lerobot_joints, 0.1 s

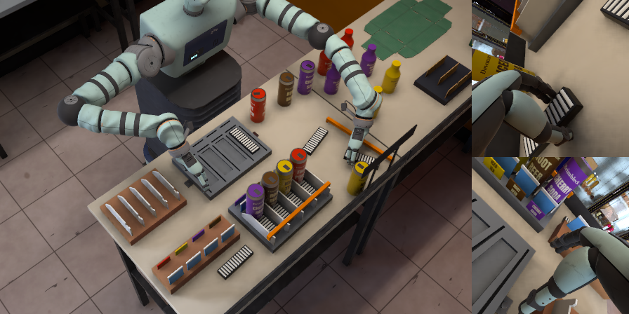R joints 39 98 -25 127 88 -71 73, 480 -340 81, 0 0 -100, 100 0 0, 81, tips 13 -10 103, 18 89 104, 3 90 105. L joints 93 36 -79 37 134 -60 -41, 730 139 15, 16 8 -98, -43 90 0, 49, tips 13 -8 105, 20 -70 106, 6 -70 106. Torso joints 176. Base. Camera 1232 -848 1511, -42 38 -82, 67 74 0
{"right_j1.pos": 38.7, "right_j2.pos": 98.3, "right_j3.pos": -24.7, "right_j4.pos": 126.8, "right_j5.pos": 87.7, "right_j6.pos": -70.7, "right_j7.pos": 72.8, "right_grip.pos": 100, "right_thumb_x.pos": 12.6, "right_thumb_y.pos": -10.3, "right_thumb_z.pos": 103.3, "right_index_x.pos": 17.8, "right_index_y.pos": 89.0, "right_index_z.pos": 104.3, "right_middle_x.pos": 3.4, "right_middle_y.pos": 89.6, "right_middle_z.pos": 105.3, "left_j1.pos": 93.4, "left_j2.pos": 35.7, "left_j3.pos": -78.7, "left_j4.pos": 37.4, "left_j5.pos": 134.2, "left_j6.pos": -60.1, "left_j7.pos": -41.2, "left_grip.pos": 61, "left_thumb_x.pos": 12.5, "left_thumb_y.pos": -8.3, "left_thumb_z.pos": 104.5, "left_index_x.pos": 19.9, "left_index_y.pos": -70.0, "left_index_z.pos": 105.7, "left_middle_x.pos": 5.7, "left_middle_y.pos": -70.1, "left_middle_z.pos": 105.6, "t1.pos": 176.0, "forward.pos": 0.0, "left.pos": 0.0, "turn_left.pos": 0.0}

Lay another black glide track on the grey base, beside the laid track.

{"right_j1.pos": 38.7, "right_j2.pos": 98.3, "right_j3.pos": -24.8, "right_j4.pos": 126.8, "right_j5.pos": 87.7, "right_j6.pos": -70.7, "right_j7.pos": 72.8, "right_grip.pos": 100, "right_thumb_x.pos": 12.6, "right_thumb_y.pos": -10.3, "right_thumb_z.pos": 103.3, "right_index_x.pos": 17.8, "right_index_y.pos": 89.0, "right_index_z.pos": 104.3, "right_middle_x.pos": 3.4, "right_middle_y.pos": 89.6, "right_middle_z.pos": 105.3, "left_j1.pos": 93.4, "left_j2.pos": 35.7, "left_j3.pos": -78.7, "left_j4.pos": 37.4, "left_j5.pos": 134.1, "left_j6.pos": -60.1, "left_j7.pos": -41.2, "left_grip.pos": 59, "left_thumb_x.pos": 12.5, "left_thumb_y.pos": -10.7, "left_thumb_z.pos": 104.5, "left_index_x.pos": 19.9, "left_index_y.pos": -68.1, "left_index_z.pos": 105.7, "left_middle_x.pos": 5.7, "left_middle_y.pos": -67.7, "left_middle_z.pos": 105.7, "t1.pos": 176.1, "forward.pos": 0.1, "left.pos": 0.1, "turn_left.pos": 0.0}
